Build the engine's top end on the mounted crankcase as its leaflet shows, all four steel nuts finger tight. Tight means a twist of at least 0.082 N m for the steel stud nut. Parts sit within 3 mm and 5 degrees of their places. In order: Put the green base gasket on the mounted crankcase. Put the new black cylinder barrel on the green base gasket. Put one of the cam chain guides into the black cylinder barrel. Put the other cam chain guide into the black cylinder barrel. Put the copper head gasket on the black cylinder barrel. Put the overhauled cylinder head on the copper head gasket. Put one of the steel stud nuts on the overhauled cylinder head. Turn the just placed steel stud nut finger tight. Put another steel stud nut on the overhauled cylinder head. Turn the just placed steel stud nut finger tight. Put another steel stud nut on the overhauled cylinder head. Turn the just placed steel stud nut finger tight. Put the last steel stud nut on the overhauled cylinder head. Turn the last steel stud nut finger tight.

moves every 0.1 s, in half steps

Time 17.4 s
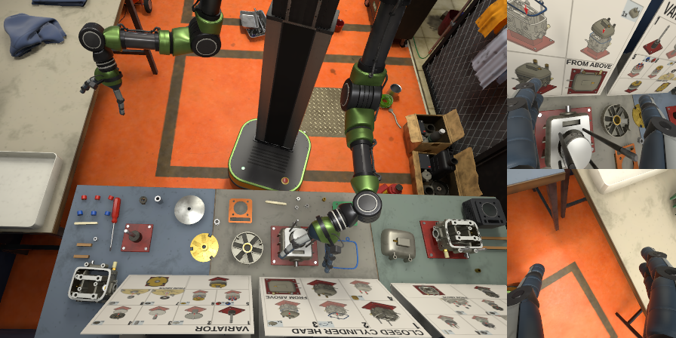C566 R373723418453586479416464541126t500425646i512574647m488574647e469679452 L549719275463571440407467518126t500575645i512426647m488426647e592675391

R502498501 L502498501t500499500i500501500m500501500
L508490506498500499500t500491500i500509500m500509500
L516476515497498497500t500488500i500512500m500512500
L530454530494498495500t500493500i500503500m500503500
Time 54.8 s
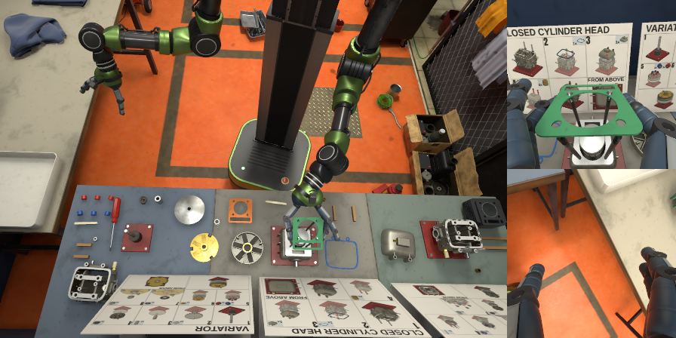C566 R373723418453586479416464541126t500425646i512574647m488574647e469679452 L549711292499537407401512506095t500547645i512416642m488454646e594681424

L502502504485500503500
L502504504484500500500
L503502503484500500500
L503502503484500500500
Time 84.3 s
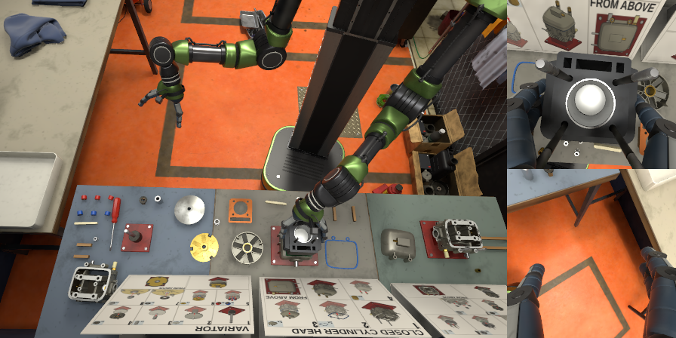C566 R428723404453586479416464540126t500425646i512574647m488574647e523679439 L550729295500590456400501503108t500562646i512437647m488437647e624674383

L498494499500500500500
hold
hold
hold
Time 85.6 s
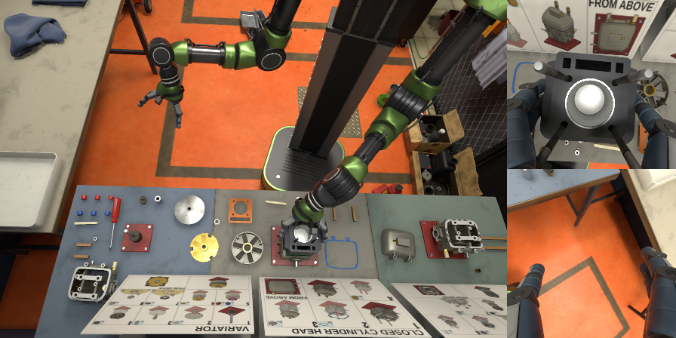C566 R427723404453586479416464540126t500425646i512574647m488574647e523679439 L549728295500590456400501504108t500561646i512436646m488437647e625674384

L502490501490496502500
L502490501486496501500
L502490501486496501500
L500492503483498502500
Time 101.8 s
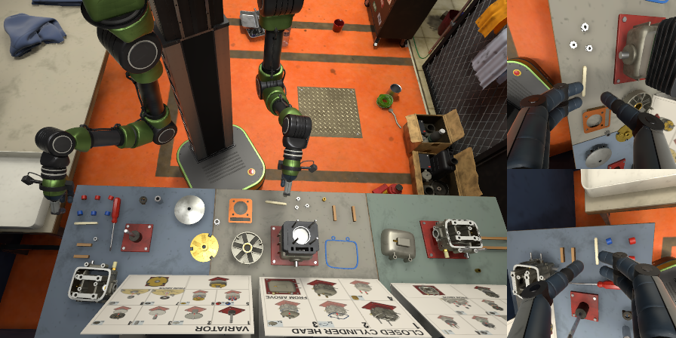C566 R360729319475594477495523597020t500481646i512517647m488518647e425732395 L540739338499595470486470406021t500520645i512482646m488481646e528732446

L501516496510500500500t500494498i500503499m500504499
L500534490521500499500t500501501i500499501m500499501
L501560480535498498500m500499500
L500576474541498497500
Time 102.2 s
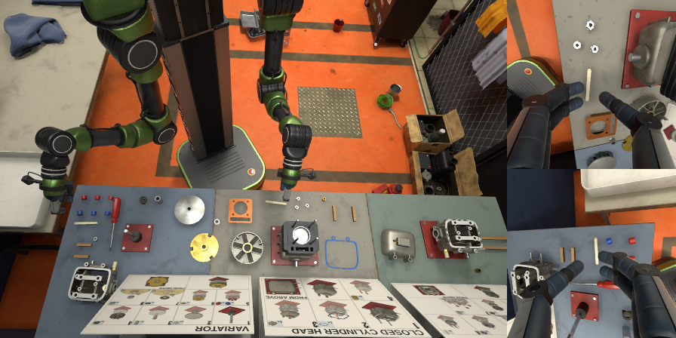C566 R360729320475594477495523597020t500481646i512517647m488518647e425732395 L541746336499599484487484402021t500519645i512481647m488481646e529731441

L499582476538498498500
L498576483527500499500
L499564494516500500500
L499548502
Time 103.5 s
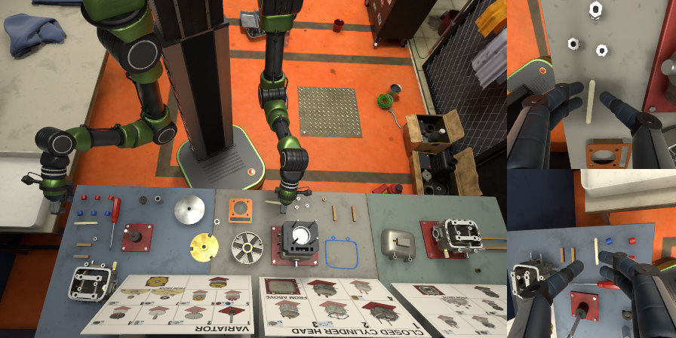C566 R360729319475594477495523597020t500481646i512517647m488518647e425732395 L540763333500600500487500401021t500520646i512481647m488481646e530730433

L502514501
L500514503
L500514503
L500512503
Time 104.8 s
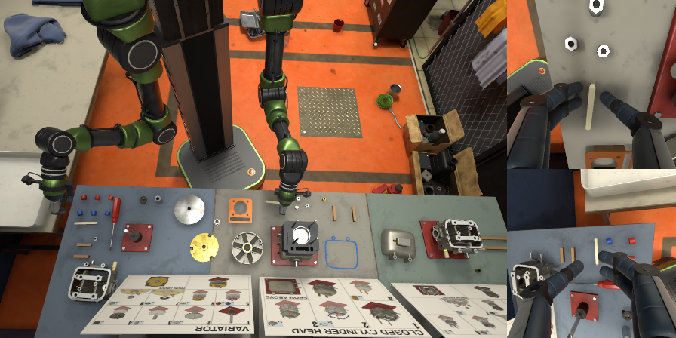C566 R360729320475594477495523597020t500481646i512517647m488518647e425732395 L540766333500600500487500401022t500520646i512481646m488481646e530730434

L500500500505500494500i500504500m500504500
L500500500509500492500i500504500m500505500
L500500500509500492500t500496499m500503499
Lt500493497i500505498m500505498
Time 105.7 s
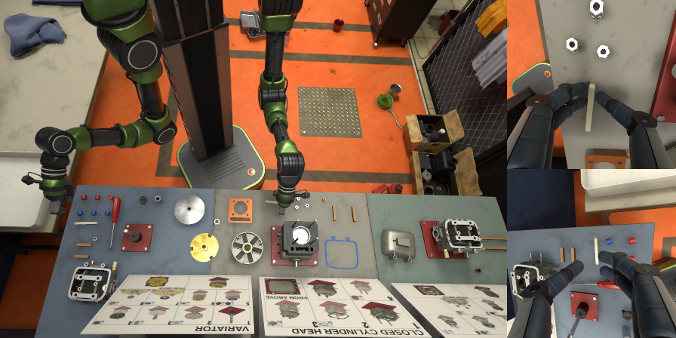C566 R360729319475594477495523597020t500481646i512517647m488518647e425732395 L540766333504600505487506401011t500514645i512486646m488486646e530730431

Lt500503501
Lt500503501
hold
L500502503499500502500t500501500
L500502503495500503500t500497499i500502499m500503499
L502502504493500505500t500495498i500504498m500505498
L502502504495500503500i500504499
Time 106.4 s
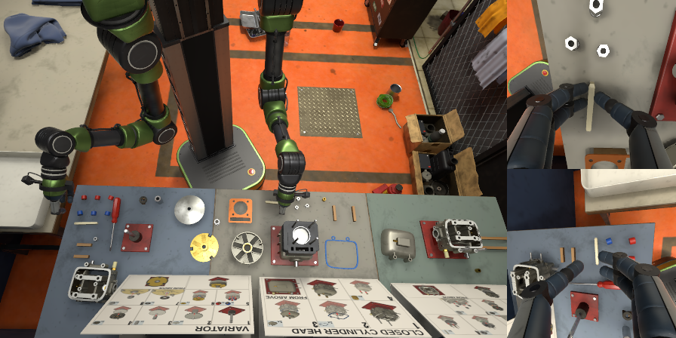C566 R360729319475594477495523597020t500481646i512517647m488518647e425732395 L540766333502600503487503401006t500511644i512488645m488489645e530730432

hold
Lm500502500
L502500501
Lt500497499
L502502501i500502499
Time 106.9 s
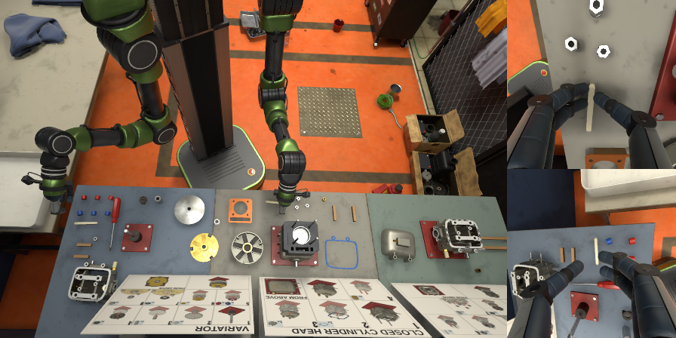C566 R360729319475594477495523597020t500481646i512517647m488518647e425732395 L540766333502600502487502401005t500511644i512488646m488489646e530730433

hold
Li500503499
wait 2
L500494503
L500488503
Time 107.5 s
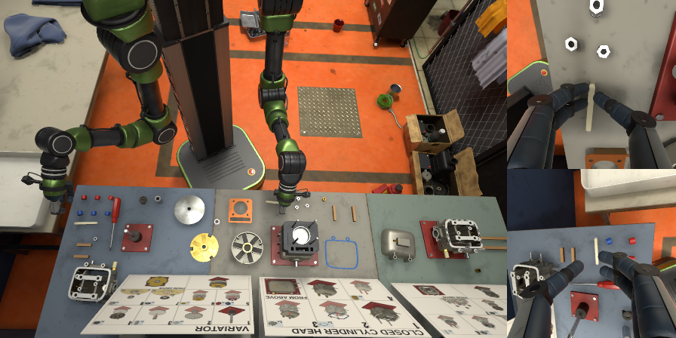C566 R360729319475594477495523597020t500481646i512517647m488518647e425732395 L540766333502600502487502401005t500511644i512489645m488489646e530730433

L500478503
L500470503m500503499
L500462503
L502460501
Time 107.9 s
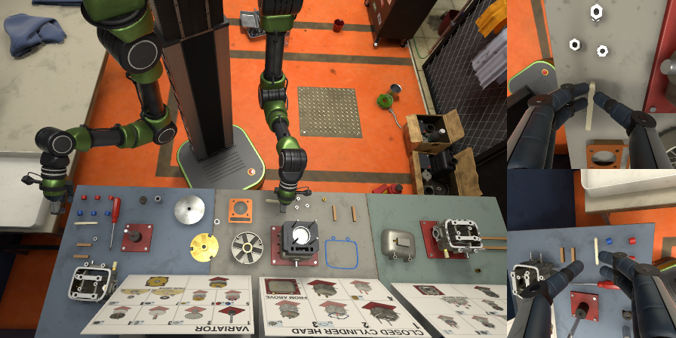C566 R360729320475594477495523597020t500481646i512517647m488518647e425732395 L540761334502600502487502401005t500511644i512489645m488489646e530730432

L502464501
L502472501
L500484503
hold
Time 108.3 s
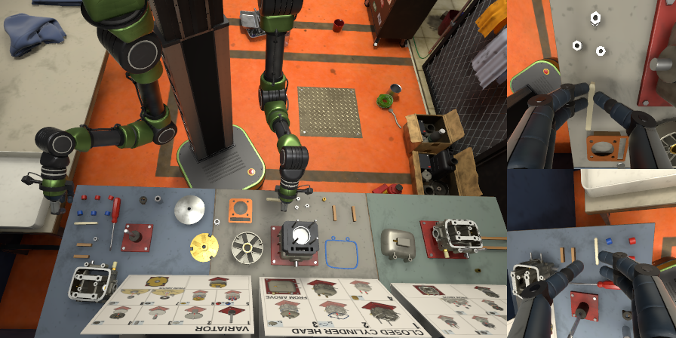C566 R360729319475594477495523597020t500481646i512517647m488518647e425732395 L540757333502600502487502401005t500511644i512489645m488489646e530729431

hold
hold
L501486498497502497500
L502472494494506495500
L503450490489510491500
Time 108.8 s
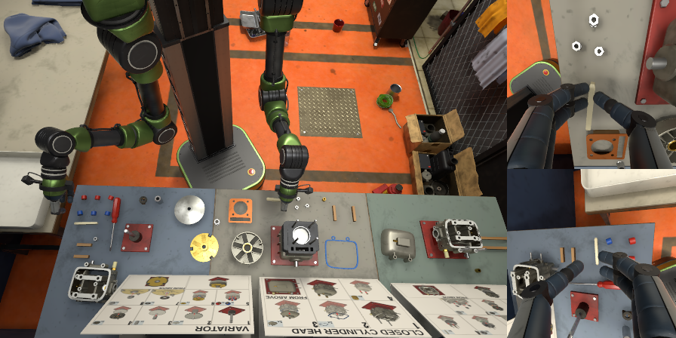C566 R360729319475594477495523597020t500481646i512517647m488518647e425732395 L541755333503600500486501401005t500511644i512489645m488489646e530729430

L506434487486512489500
L507414482483516486500
L509402479480518484500
L509396476478520482500
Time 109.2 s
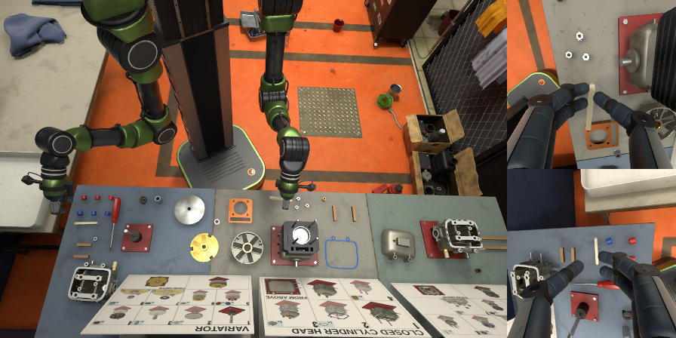C566 R360729319475594477495523597020t500481646i512517647m488518647e425732395 L542742329511599490477493403005t500511644i512489645m488489646e530729427

L509396476478520482500
L509394476478520482500t500498500
L509396479477520481500
L511394478477520481500
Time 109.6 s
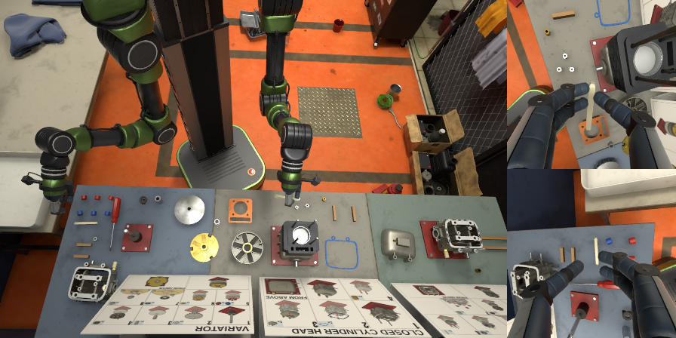C566 R360729319475594477495523597020t500481646i512517647m488518647e425732395 L544723324520595475464484408005t500511644i512489645m488489646e531727421

L511396478477520481500t500496499m500503499
L511394478478520482500
L511396478478520482500
L512398476477522481500m500504499
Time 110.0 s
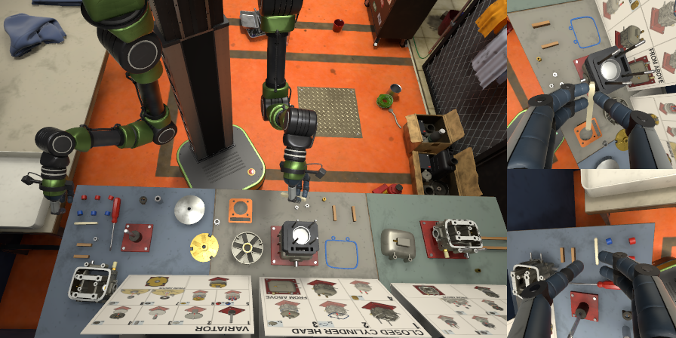C566 R360729319475594477495523597020t500481646i512517647m488518647e425732395 L545705320526588460451477416004t500511644i512489645m488489646e532724414

L512404473475522480500
L513422475474524478500i500503499
L513440472472524477500
L514460470471526476500
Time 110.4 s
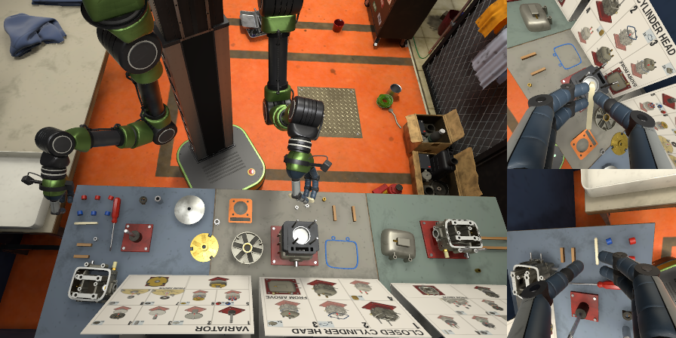C566 R360729319475594477495523597020t500481646i512517647m488518647e425732395 L548691314530577444437472428004t500511644i512489645m488489646e534721409

L515474469469526475500
L515486469469526475500
L515494469471526476500
L515500469471526476500
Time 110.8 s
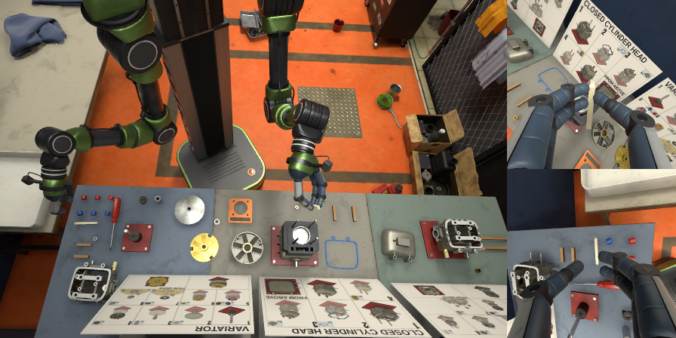C566 R360729319475594477495523597020t500481646i512517647m488518647e425732395 L550687308530561427422472444004t500511644i512489645m488489646e535723413

L515502469469526477500
L515502469468528476500
L517502470468528476500
L515502469469526475500
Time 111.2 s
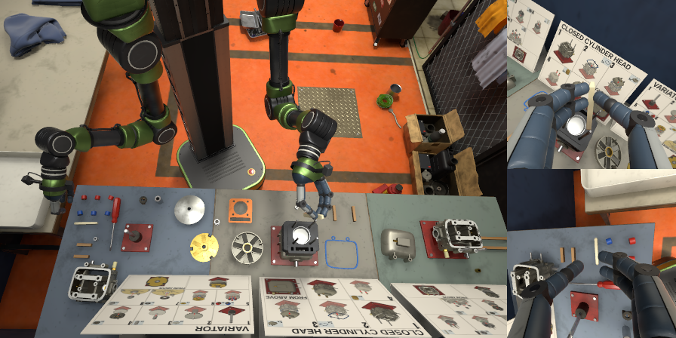C566 R360729319475594477495523597020t500481646i512517647m488518647e425732395 L552687301525543413411475463004t500511644i512489645m488489646e537725418

L515502469471526476500
L517502467471526476500
L517502467469528475500
L518506466469526475500
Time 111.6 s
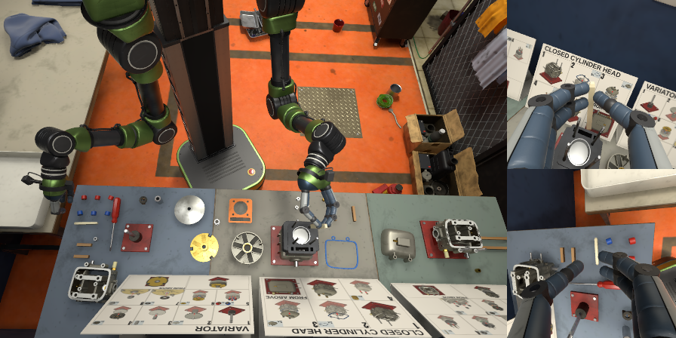C566 R360729319475594477495523597020t500481646i512517647m488518647e425732395 L555687295515524404403485481004t500511644i512489645m488489646e539725419

L517514467469526475500
L517528467471526476500
L514540470472524477500
L512552479480518484500
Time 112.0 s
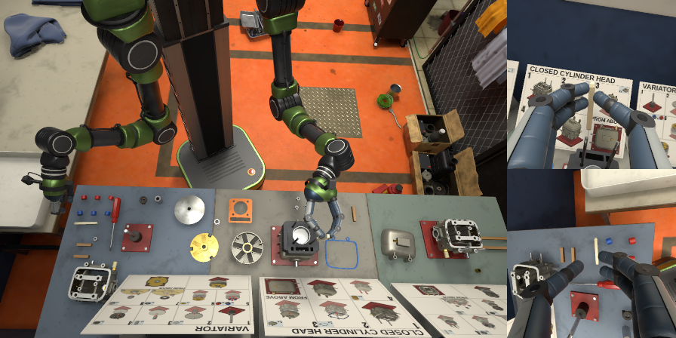C566 R360729319475594477495523597020t500481646i512517647m488518647e425732395 L557691289502505400400497498004t500511644i512489645m488490646e542724417

L508560491
L504556498
L500542503
L500524503
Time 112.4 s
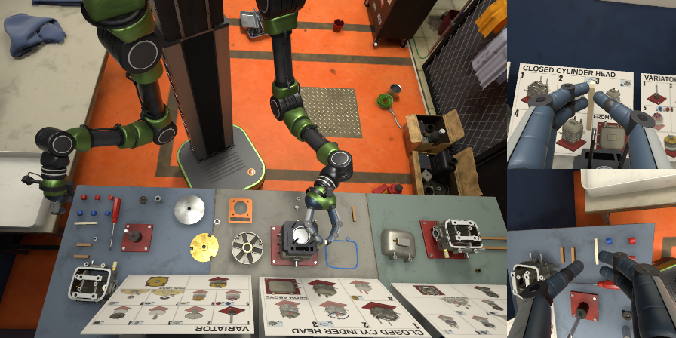C566 R360729319475594477495523597020t500481646i512517647m488518647e425732395 L558701287498500400400501502004t500511644i512489645m488490646e543724418

hold
hold
hold
hold
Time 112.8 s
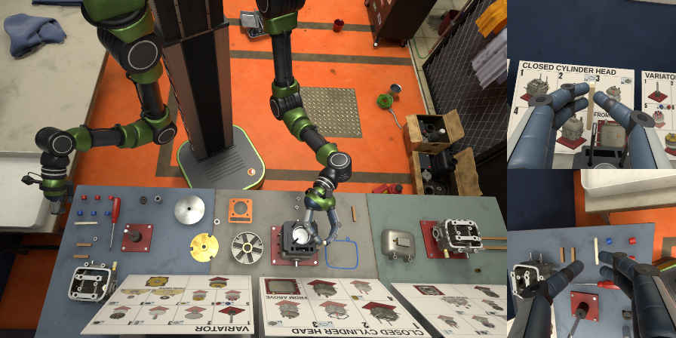C566 R360729319475594477495523597020t500481646i512517647m488518647e425732395 L558702287498500400400501502004t500511644i512489645m488490646e543724418

L496510505
L493524505498502499500
L493538505
L497544503
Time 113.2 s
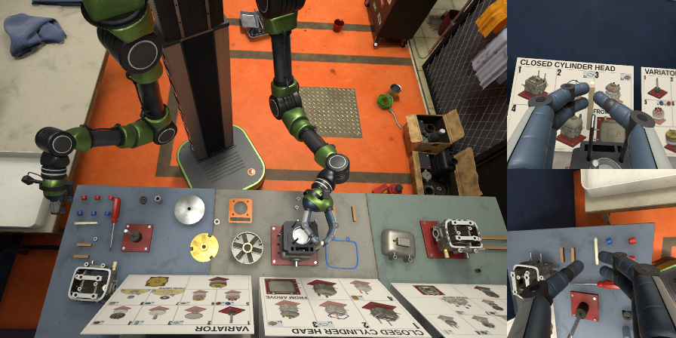C566 R360729320475594477495523597020t500481646i512517647m488518647e425732395 L557707287497500400400502503004t500511644i512489645m488490646e542725419

L500546503
L500544503
L500538503
L500530503
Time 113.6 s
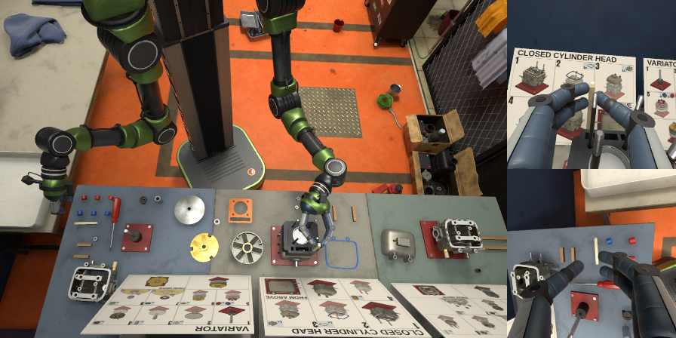C566 R360729319475594477495523597020t500481646i512517647m488518647e425732395 L557714287497500400400502503004t500511644i512489645m488490646e541725420

L502518501
L502508501
hold
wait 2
L500500503500498500500
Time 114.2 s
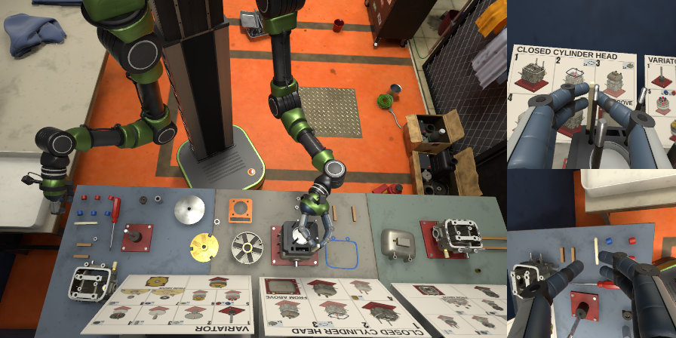C566 R360729319475594477495523597020t500481646i512517647m488518647e425732395 L557716287497500400400502503004t500511644i512489645m488490646e541725421

L500504503503498500500
L500508503
L500510503
L500512503
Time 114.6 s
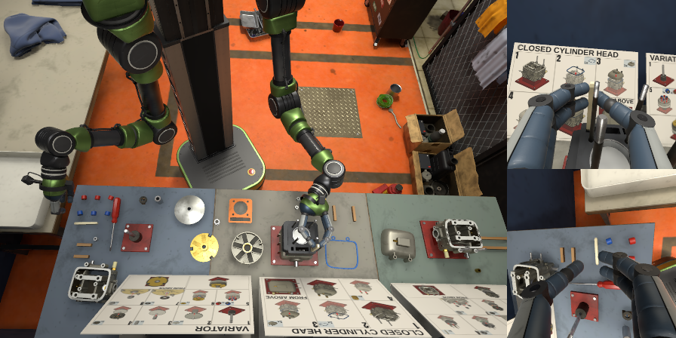C566 R360729320475594477495523597020t500481646i512517647m488518647e425732395 L557717287498501400400502502004t500511644i512489645m488490646e541726421

L500512503
L500510503
L500510503
L500510503
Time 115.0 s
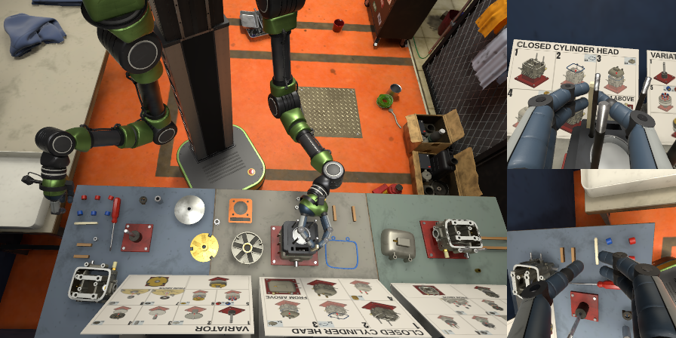C566 R360729319475594477495523597020t500481646i512517647m488518647e425732395 L557720287498501400400502502004t500511644i512489646m488490646e541726421

L500512503
L502512501
L502512501
L500510503
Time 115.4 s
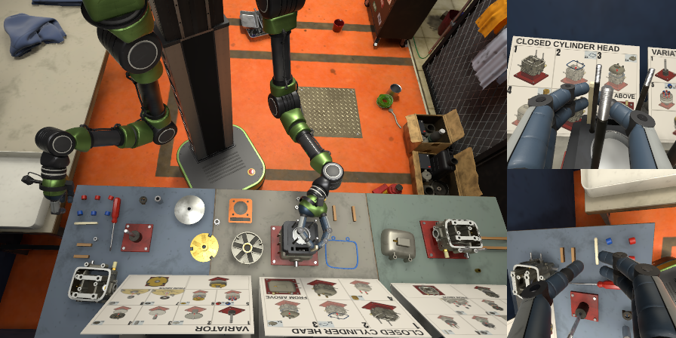C566 R360729319475594477495523597020t500481646i512517647m488518647e425732395 L558722287498501400400502502004t500511644i512489646m488490646e541726421

L500510503
L500512503
L500512503
L500510503
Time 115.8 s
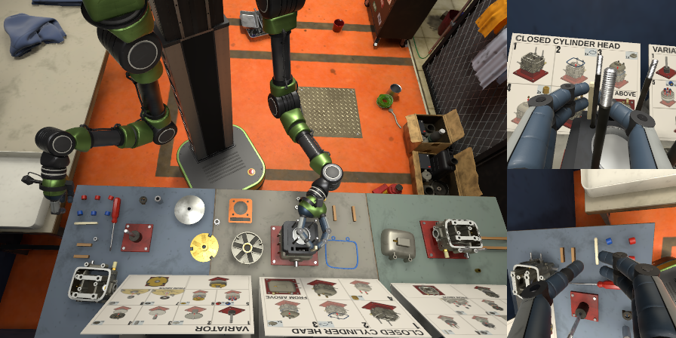C566 R360729320475594477495523597020t500481646i512517647m488518647e425732395 L558724287498501400400502502004t500511644i512489646m488490646e541726421

L500510503
L500510503
L500510503
L499508502
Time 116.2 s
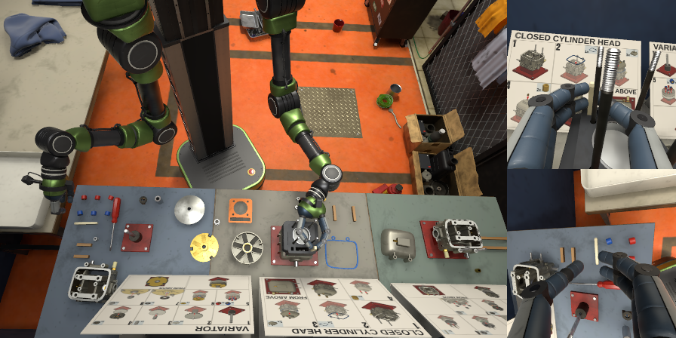C566 R360729320475594477495523597020t500481646i512517647m488518647e425732395 L558726287498501400400502502004t500511644i512489646m488490646e541726422

hold
hold
L502500501
hold
hold
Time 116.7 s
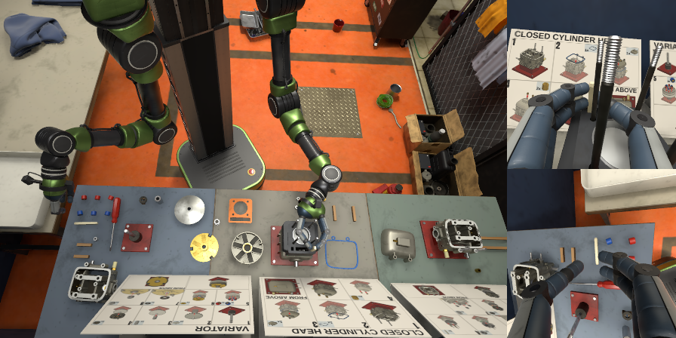C566 R360729320475594477495523597020t500481646i512517647m488518647e425732395 L558727287498501400400502502004t500511644i512489646m488490646e541726421

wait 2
Lt500498499i500501500m500502499
Lt500499500i500501500m500500501
Lt500502500i500498500m500498500
Lt500503500i500497500m500497500
Lt500504500i500496500m500496500
Lm500496500
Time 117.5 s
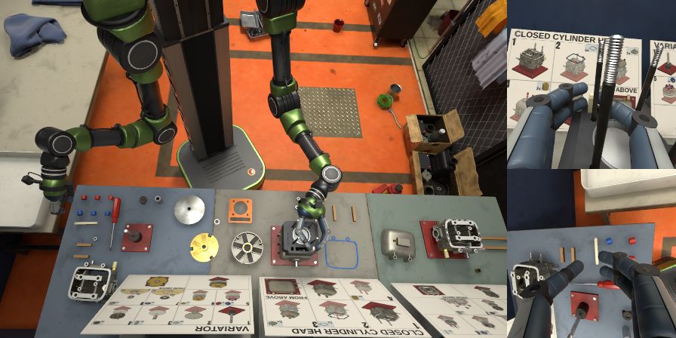C566 R360729319475594477495523597020t500481646i512517647m488518647e425732395 L558727287498501400400502502010t500514645i512486646m488487646e541726421

Lt500503500m500497500
Lm500498500
Lt500502500
Lt500502501i500499501
Lm500499500
hold
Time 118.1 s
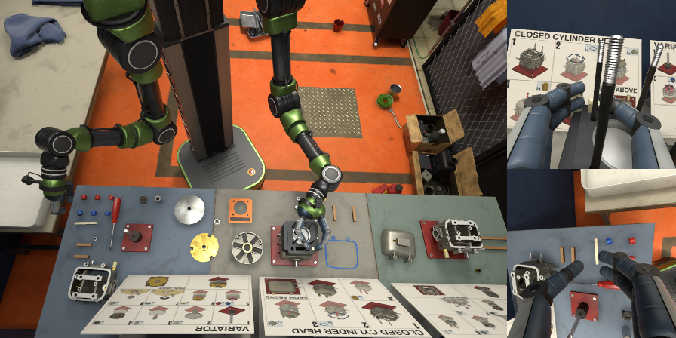C566 R360729319475594477495523597020t500481646i512517647m488518647e425732395 L558727287498501400400502502018t500518646i512483647m488483646e541726421

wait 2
L500488503
L500470503
L499448502
L497430503
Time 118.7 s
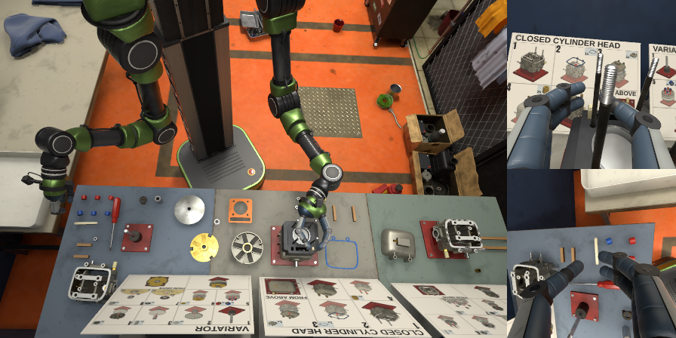C566 R360729319475594477495523597020t500481646i512517647m488518647e425732395 L558723287498501400400502502018t500518646i512483647m488483646e541726421

L497414503
L500402503
L510402510503498500500
L525408526507498501500
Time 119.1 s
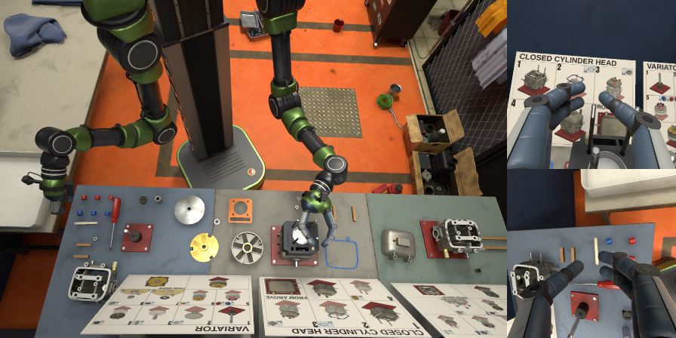C566 R360729319475594477495523597020t500481646i512517647m488518647e425732395 L558707287498502400400502502018t500518646i512483647m488483646e542725420

R500506500503500497500 L548430549513496500500
R498520496506500492500 L569458570519492502500
R495542488513500487500 L588482585523490503500
R492564478519498480500 L594496590526490503500
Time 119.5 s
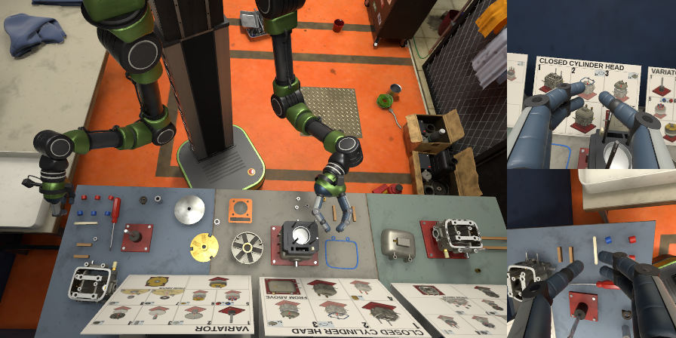C566 R359732319479596480496519598020t500481646i512517647m488518647e423731394 L568699298502512401400501498018t500518646i512483647m488483646e545725422

R490580471523498475500 L594504593527490502500
R490590468527498470500 L593514592530490501500
R489590473524500473500 L591520590530490501500
R491584480519500480500 L587522587529490503500
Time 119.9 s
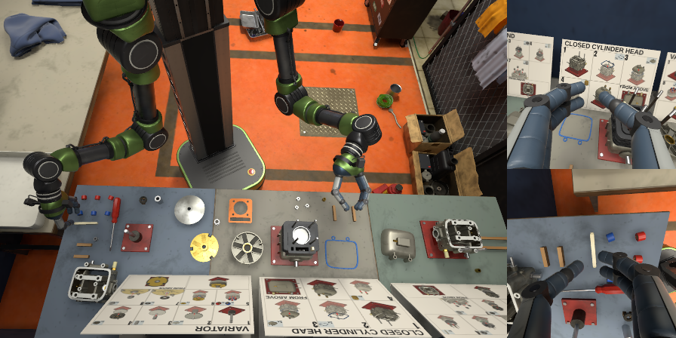C566 R358747313495600495497505600020t500481646i512517647m488518647e417730387 L584701314507529405400500493018t500518646i512483647m488483646e549726426

R496572489510500488500 L573520575524492502500
R500558497 L556516558517494501500
R500538500 L536510538512496502500
R500520503500500500500
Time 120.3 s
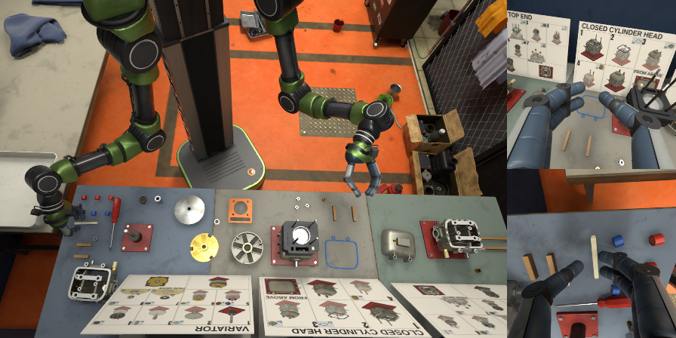C566 R358758312500600500497500600020t500481646i512517647m488518647e416730386 L595705324510540409401500489018t500518646i512483647m488483646e552725428

L506500508
L500500503501500498500
hold
hold
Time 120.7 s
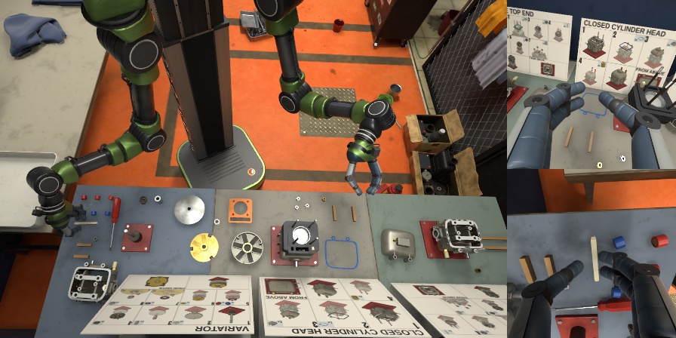C566 R358760312500600500497500600020t500481646i512517647m488518647e416730386 L596705325511541410401500488018t500518646i512483647m488483646e553725428

Rt500503500i500498500m500497500 L500498503
R502502504t500506498i500496499m500497499
R505504507502500501500t500503500i500498500m500497500
R506506508t500505498i500496499m500496499
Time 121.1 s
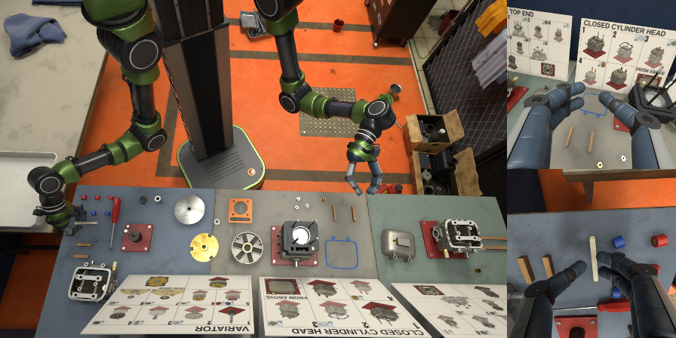C566 R358760312500600501497499600013t500485645i512515646m488515646e416730387 L596705325511541410401501488018t500518646i512483647m488483646e553725428

R506508508t500499500i500501500m500501500
R502510507i500501500m500500501
R501512506t500498501i500501501m500501501
R500512503
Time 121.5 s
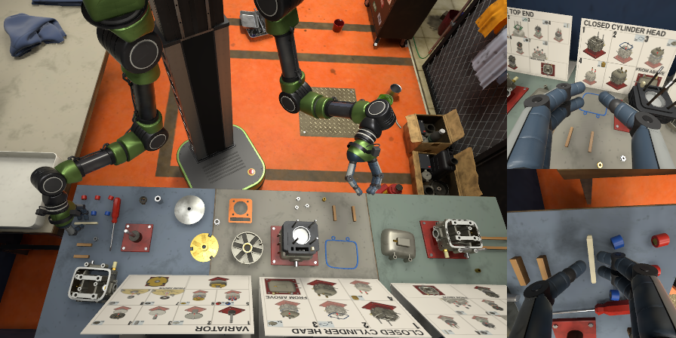C566 R359762313500600501497499600014t500484645i512515647m488515647e418730388 L596705325511541410401501488018t500518646i512483647m488483646e553725428

R500512503
R502510501
R500512503
R499512502
